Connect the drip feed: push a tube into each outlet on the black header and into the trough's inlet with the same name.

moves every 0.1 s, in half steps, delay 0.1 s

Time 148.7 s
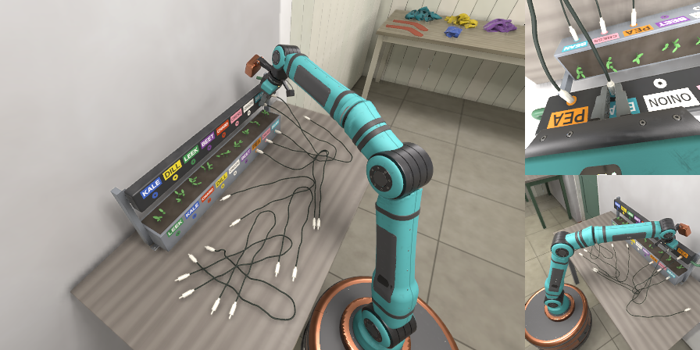C546 R496651499462589523448500415011

hold
hold
R501500494498498499517
R501498492
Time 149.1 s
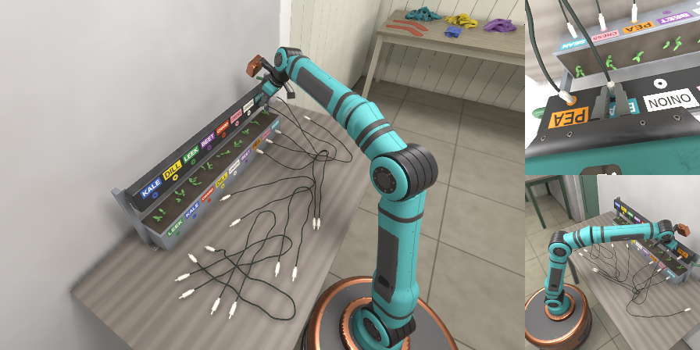C546 R496651499459588525448500415019

hold
R502494495
R506490492
R515484487500496500500
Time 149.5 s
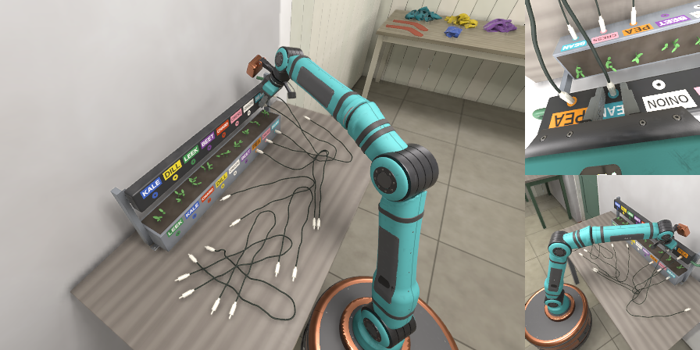C546 R497651498459588524448499414028

R528474475502490501500
R540470463502484501500
R554476443500480500500
R561488426500474500500
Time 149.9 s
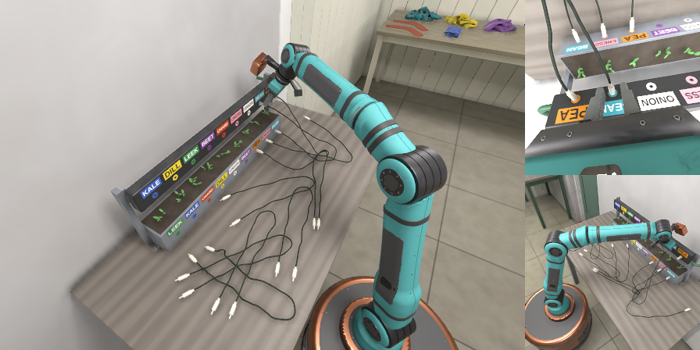C546 R504646493457588521456500410028

R564510406500468500500
R565524393502464501500
R565536384502462501500
R563540382499460502500
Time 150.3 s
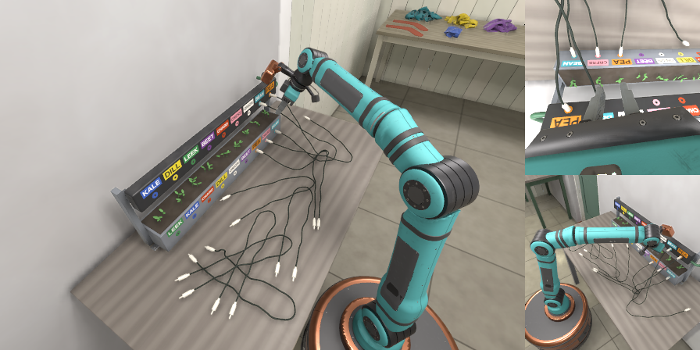C546 R515650475453587513475501403028

R562542381499458502500
R560544380499456502500
R556546378499456502500
R554548378497454501497
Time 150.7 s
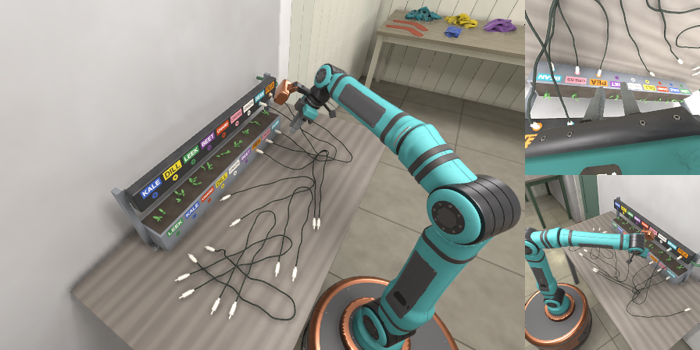C546 R526658454450586500502501400028

R551550376497452501500
R549550375497450501500
R544552375499448502500
R541554374497446501500
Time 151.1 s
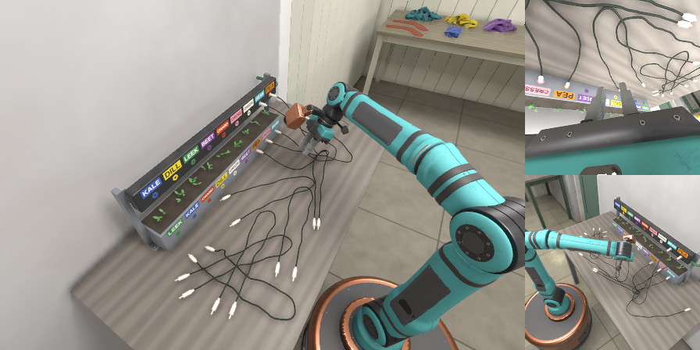C546 R536667432451586484532501405025

R536558374497444501500
R530560373497440501500
R523564374497438501500
R516566376497436501500
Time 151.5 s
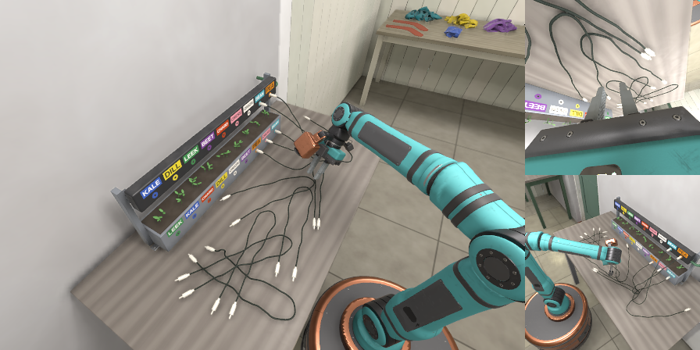C546 R541677412457585469560501420025

R510570389496436500500
R505568404496438500500
R503564434496448498500
R501556459498460499500
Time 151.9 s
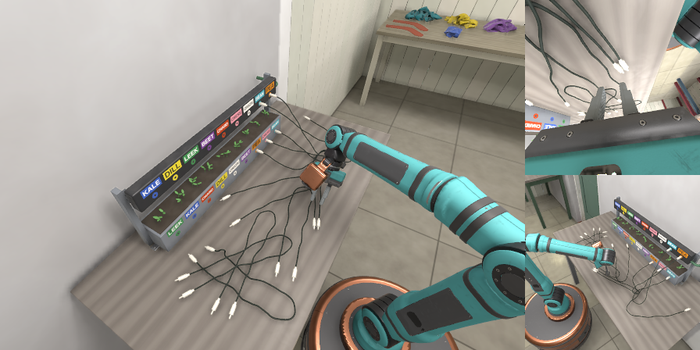C546 R543691392473584453588501452025

R500540480498474499500
R500526491498486499500
R502512496500494500500
hold
